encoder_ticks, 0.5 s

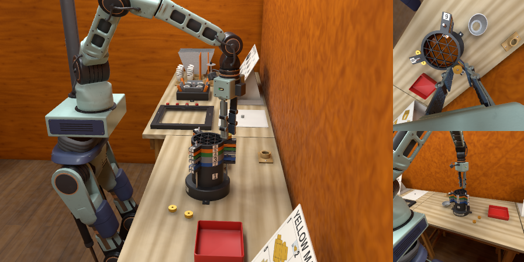R joints 55 42 54 97 -38 61 -137, 519 -147 225, 0 0 -100, 52 86 0, 34. Torso joints 417. Base. Camera 505 -1315 718, -7 92 -39, 100 7 -1
2670,2521,2664,3151,1617,2746,488,34,417,0,0,2048

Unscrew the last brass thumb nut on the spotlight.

2600,2472,2547,3155,1710,2703,965,34,418,0,0,2048
